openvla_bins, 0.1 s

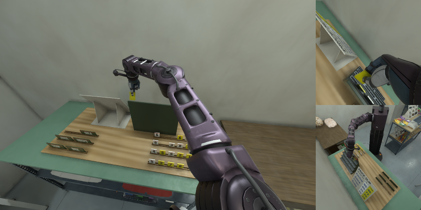R -158 -69 655, -4 93 36, -9 -36 93, 0, tips 13 33 104, 20 46 105, 5 45 105, -9 36 47, -18 35 43. Base. Camera 682, 0 -78 -63

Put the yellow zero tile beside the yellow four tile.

130 142 137 127 137 129 0 128 128 128 128 128 128 128 128 128 128 128 128 128 128 128 128 128 128
